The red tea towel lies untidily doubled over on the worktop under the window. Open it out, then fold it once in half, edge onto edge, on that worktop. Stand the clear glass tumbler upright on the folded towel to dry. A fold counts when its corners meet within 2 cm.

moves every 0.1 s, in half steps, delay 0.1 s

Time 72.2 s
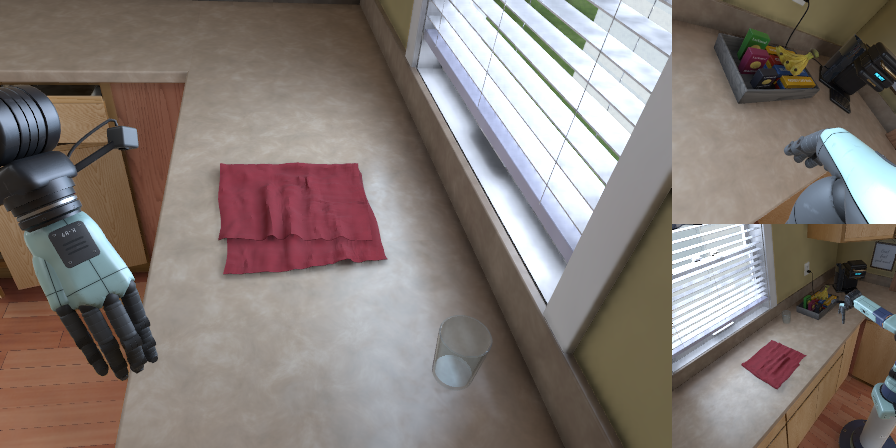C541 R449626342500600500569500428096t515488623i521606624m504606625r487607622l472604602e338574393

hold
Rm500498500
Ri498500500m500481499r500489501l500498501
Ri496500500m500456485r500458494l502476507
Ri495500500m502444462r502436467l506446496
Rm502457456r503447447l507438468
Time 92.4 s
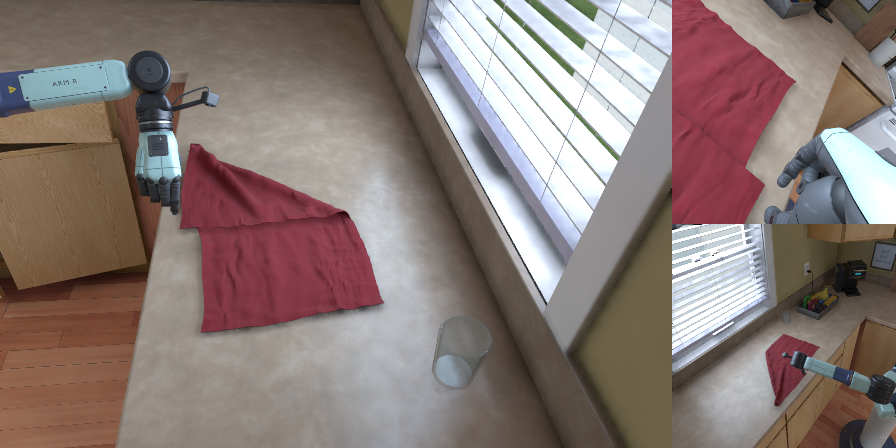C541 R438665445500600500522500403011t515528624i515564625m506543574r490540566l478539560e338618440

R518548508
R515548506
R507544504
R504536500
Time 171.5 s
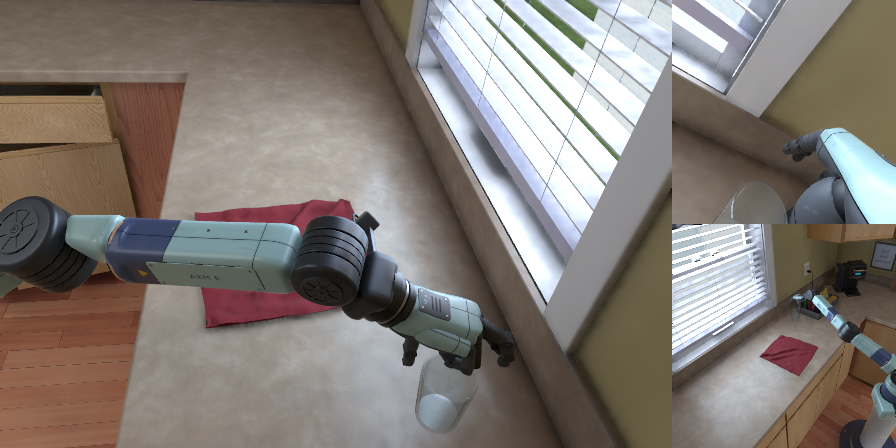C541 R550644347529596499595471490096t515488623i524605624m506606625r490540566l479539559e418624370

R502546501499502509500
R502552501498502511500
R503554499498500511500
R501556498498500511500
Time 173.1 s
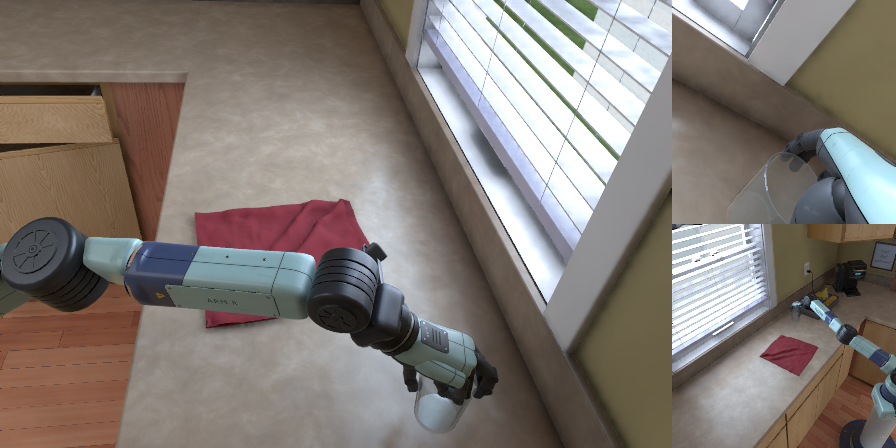C541 R550660347519598498598481489072t515506624i524597625m506590625r490540566l479539559e421631369

Rt500513500i499488501m500497500r500500498l500500498
Rt500521498i499486500m500495499r500500497
Rt500521498m500492499l500500497
Rm500491499r500500497
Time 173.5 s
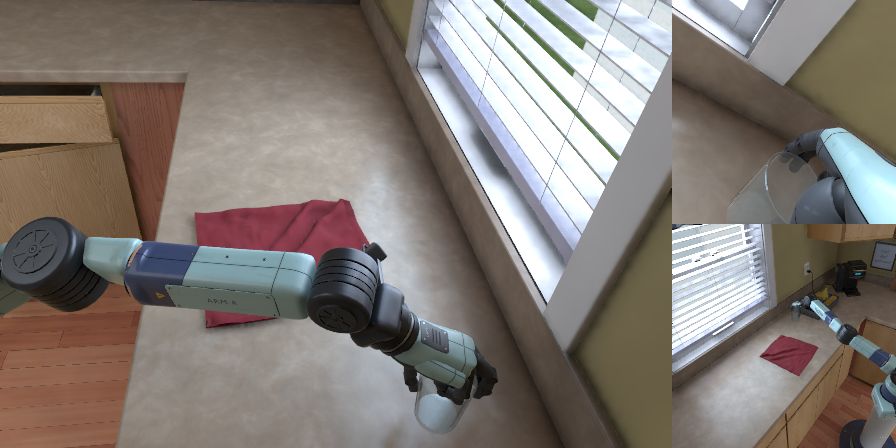C541 R550660347519598498598481489068t515507624i524592626m506590625r490540564l479539558e421631369

Rr500500497l501500498
Ri500494501l501501498
Rr500500497l501501498
hold
Rr500501497l500500498
hold
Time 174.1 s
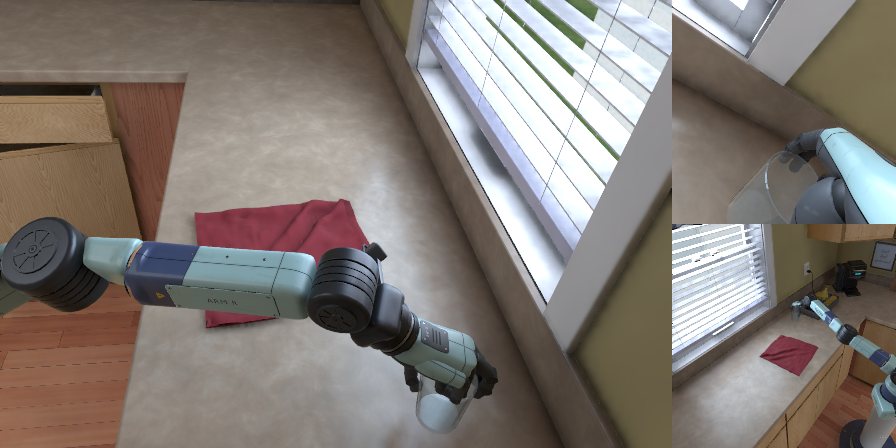C541 R550660347519598498598481489067t515508624i524592625m506590625r490540560l479540554e421632369

Rr500501498l500500498
hold
hold
Rr499501499l500501499
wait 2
R497480501r500501499l500501499
R492460502
R486438508
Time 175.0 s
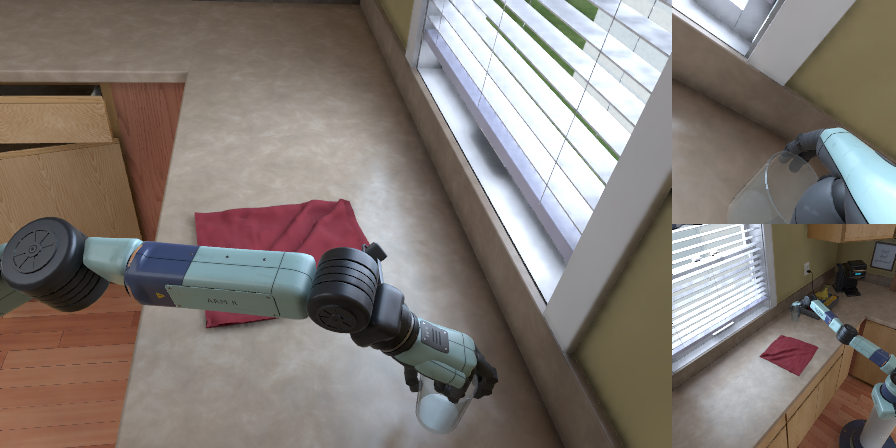C541 R550660347519598498598481489067t515508624i524592625m506590625r490542556l478541551e421631369

R479428516
R470434540500498500500
R460446565500496500500
R450466591500492500500
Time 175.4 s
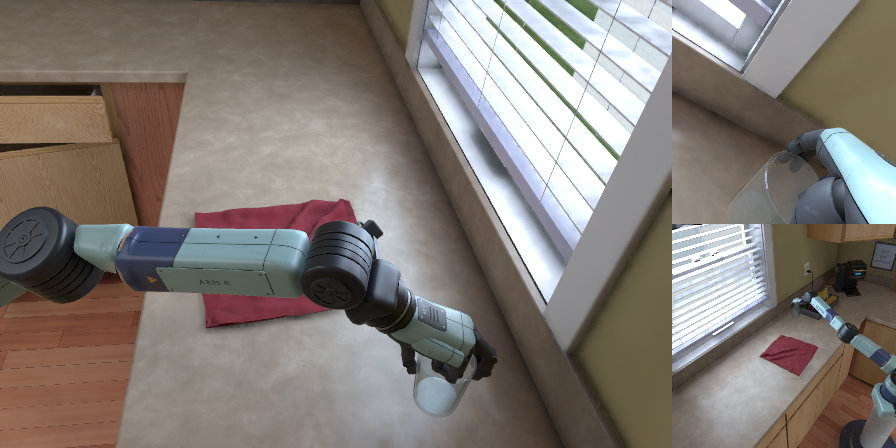C541 R548650349519598498598481490067t515508624i524592625m506590625r490543556l478542551e420627370

R446480605500490500500
R442492612500490500500
R442496616500490500500
R441496618499490502500
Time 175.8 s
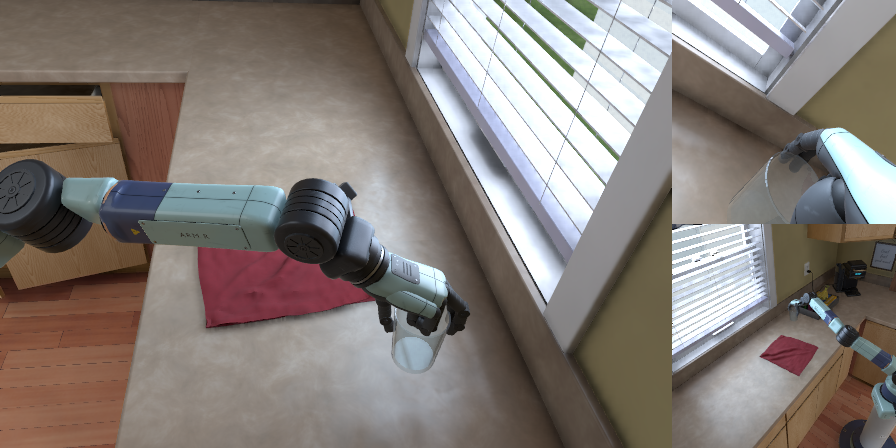C541 R540646364520598499598480494067t515508624i524592625m506590625r490543556l478542551e412619387

R441498618499490502500
R442496616499490502500
R442496616500490500500
R442496616500490500500
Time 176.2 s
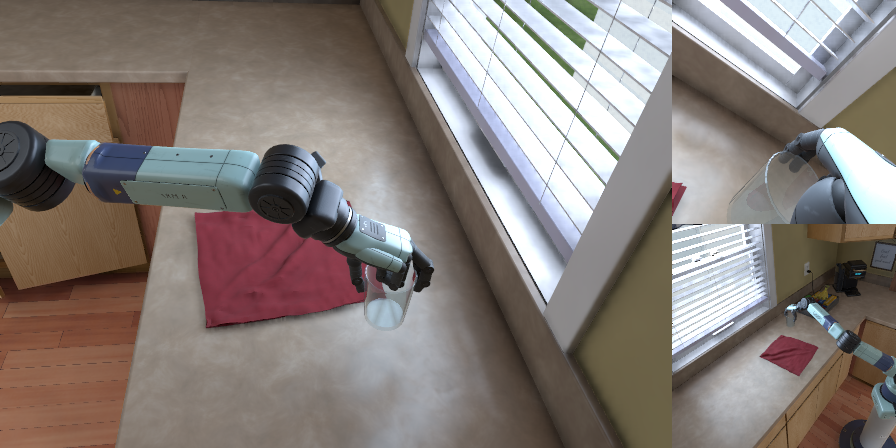C541 R531646382519598500598481499067t515508624i524592625m506590625r490543556l478542551e402615401

R442496619500490500500
R442498619500490500500
R443498615500490500500
R447506603499492502500
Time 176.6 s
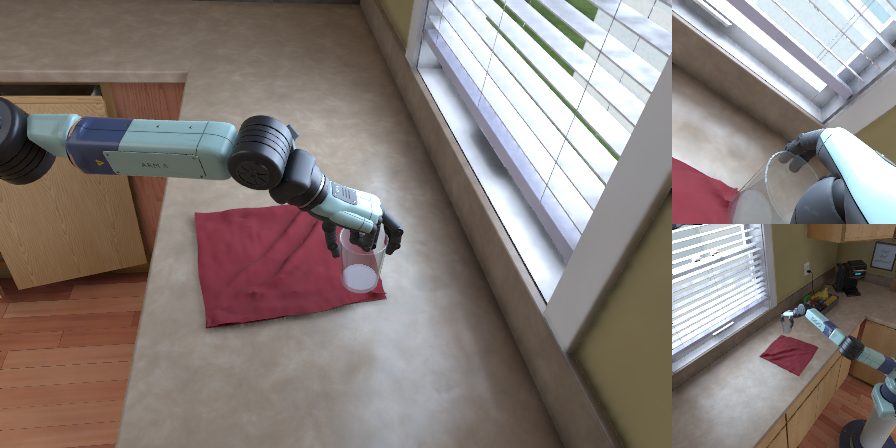C541 R522645401519598501598480505067t515508624i524592625m506590625r490543556l478542551e391612412

R455518590499492502500
R468534567
R479546544
R489550523
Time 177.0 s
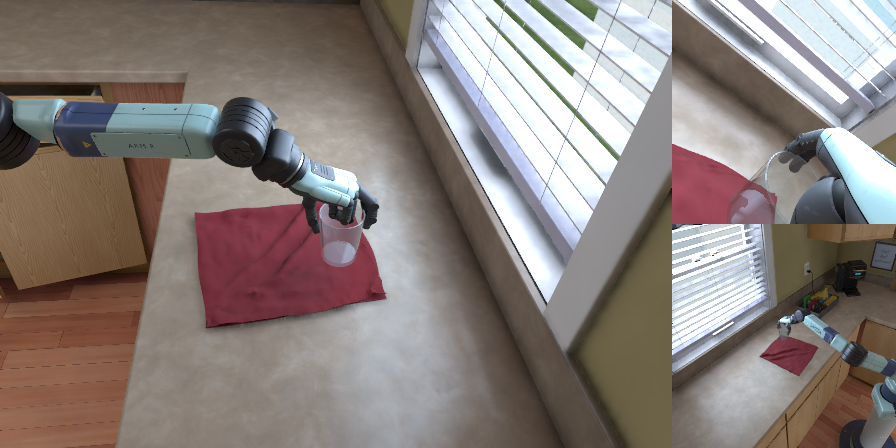C541 R514647415519598501598481509067t515508624i524592625m506590625r490543556l478542551e383612419

R494548510
R498534503
hold
hold
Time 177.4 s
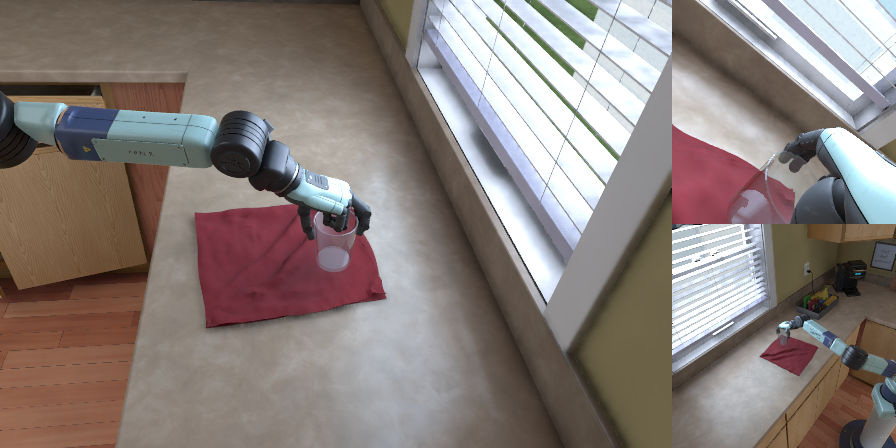C541 R513655418519598502598481509067t515508624i524592625m506590625r490543556l478542551e381614422

hold
hold
R500500500
R498504499501498498500
R498508499t502519499i499493501
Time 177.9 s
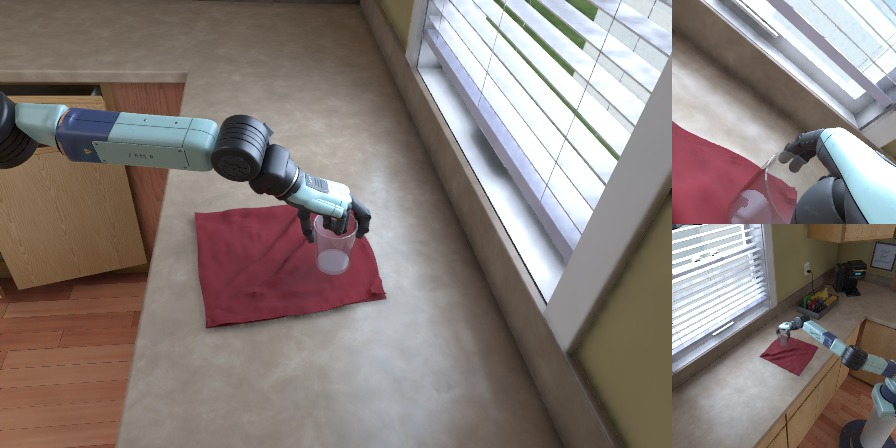C541 R513656418519598502598481509067t515508624i524592625m506590625r490543556l478542551e381614422

R497512498
R497512501
R499512502
R499512502
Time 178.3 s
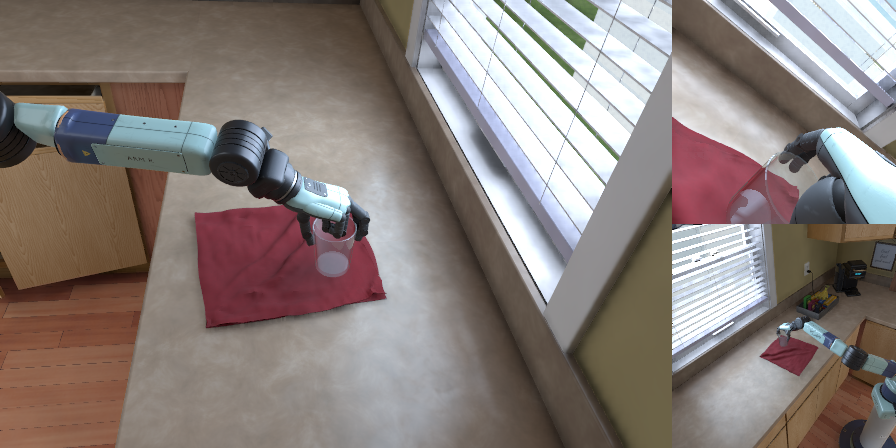C541 R512658418519598502598480510067t516508625i524591626m506589625r490543556l478542551e381613422

R500512500
R500510500t500519498
R500508500
hold
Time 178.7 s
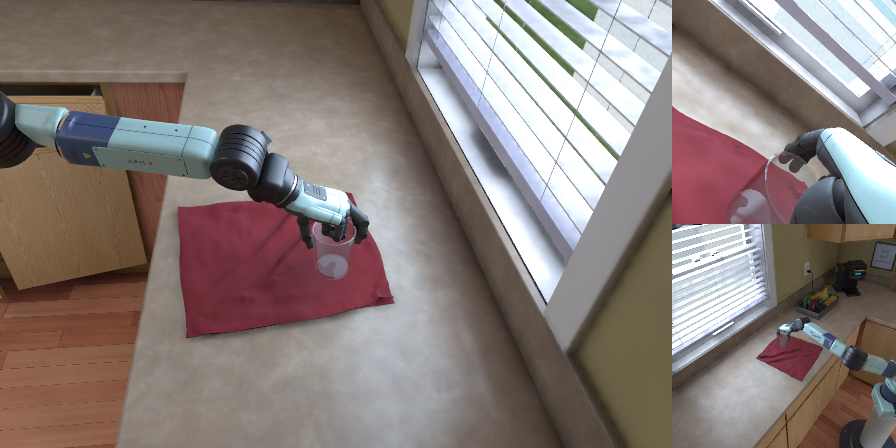C541 R512659418520598502598480510067t516508625i524591626m506589625r490543556l478542551e381614422

hold
R500498500
hold
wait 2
Rt499519498
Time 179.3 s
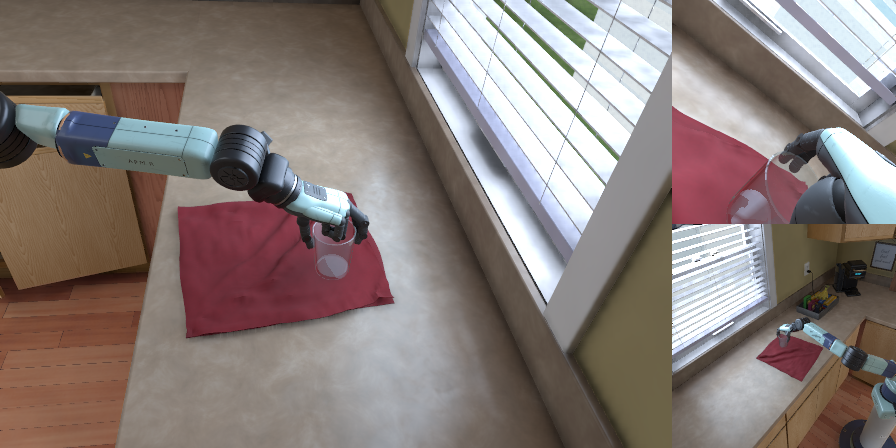C541 R512659418519598502598480510067t516508625i524592626m506589625r490543556l478542551e381614422

hold
R500500500t499512499i500495500m500494499
Rt500503500i500499500m500499500
Rt501499500i500502500m500502500
Rt501497500i500505500m500504500
Rt501492500i500507500m500507500r500500501l500500501
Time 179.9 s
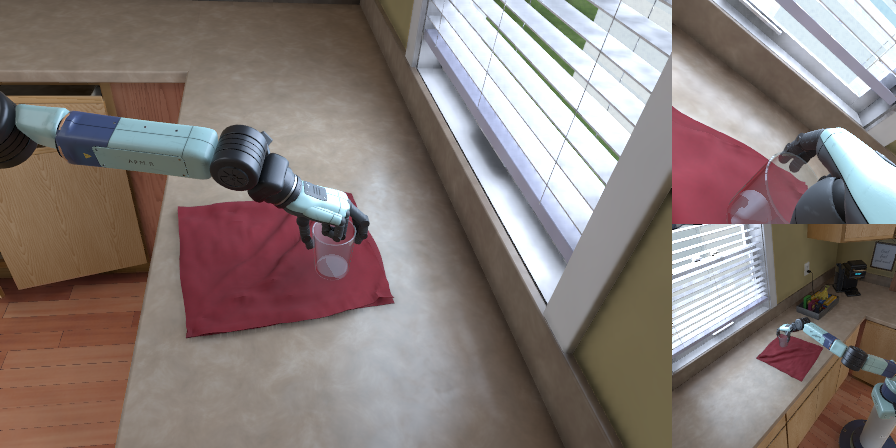C541 R512660418520598502598480510070t515506625i524592625m506590625r490543556l478542551e381614422

Rt500482498i500513498m500513500r500500503l500498504
Rt499485499r500499504l500499503
Rt499491499i499505499r500498507l501498505
Rr500499504l500499502
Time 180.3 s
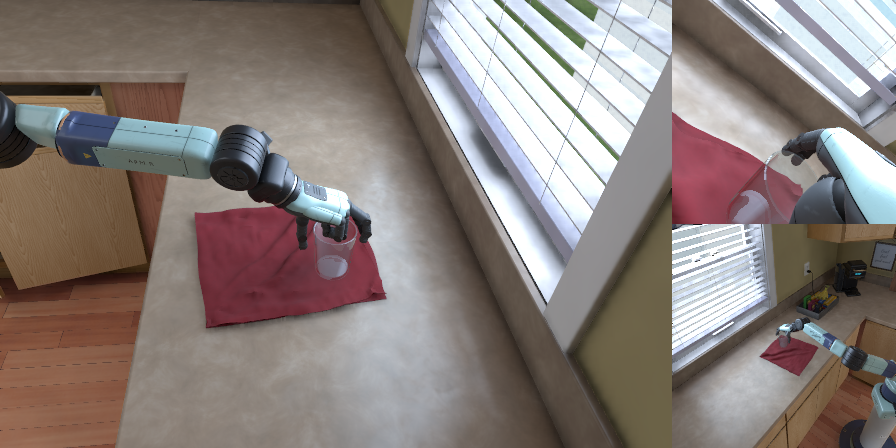C541 R512659418520598502598480510096t516491624i524605624m506602625r490542558l478541553e381614422

Ri500497501r500500504l500500502
Rr500500502l500500502
Rr500500502
Rr500500502
Rr500500502l500500502
